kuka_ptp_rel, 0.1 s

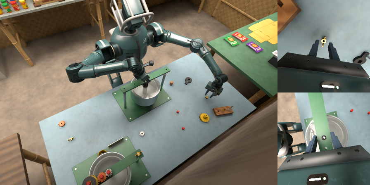R joints 123 48 -100 121 -53 64 -20, 348 -62 270, 0 50 -87, 100 -1 0, 44. L joints 93 38 -114 46 -72 76 -63, 599 394 43, 0 0 -100, -93 -37 0, 32. Torso joints 256. Base. Camera 839 -469 1061, -45 32 -84, 53 85 5

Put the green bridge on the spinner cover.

R: PTP_REL {A1 -0.28, A2 -0.16, A3 -0.19, A4 0.05, A5 -0.36, A6 -0.33, A7 0.04}
R: GRIP(33.9)
L: PTP_REL {A1 -0.03, A2 -0.02, A3 0.01, A4 -0.07, A5 0.02, A6 0.00, A7 -0.04}
